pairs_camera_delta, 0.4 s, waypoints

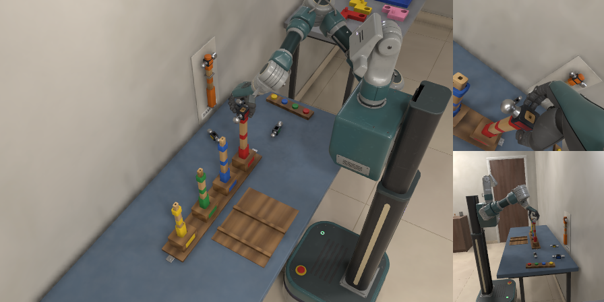R 58 -137 1485, 6 63 77, -84 -39 38, 43, tips 15 19 125, 23 77 125, 7 76 126, -10 41 60, -22 40 54. Base. Camera 1304, -4 -67 -74

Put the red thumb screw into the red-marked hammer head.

position x=+0 y=-6 z=-6 grip=+1 thumb thumb_x=+0 thumb_y=-1 thumb_z=+0 index index_x=+0 index_y=+0 index_z=+0 middle middle_x=+0 middle_y=+1 middle_z=+0 ring ring_x=+0 ring_y=+0 ring_z=+3 little little_x=+0 little_y=+0 little_z=+3 | base forward=+0 left=+0 turn_left=+0.0
